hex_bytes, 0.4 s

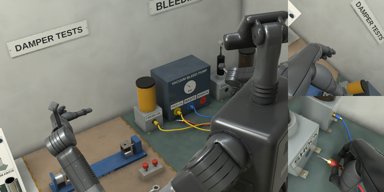R 373 1086 1595, -21 96 21, 85 7 51, 2, tips 18 35 106, 18 59 109, 7 45 62, -10 43 56, -22 42 51. L -298 737 1074, 49 17 86, 87 -21 -45, 96, tips 15 12 123, 21 -106 124, 4 -106 125, -13 -107 122, -28 -104 102. Base. Camera 1124, -5 54 84, 100 8 0

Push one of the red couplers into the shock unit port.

800800800800800800FFF800800800800800800800800800800800800800800800800800800800800800000800800800800800800800800800800800800800800800800800800
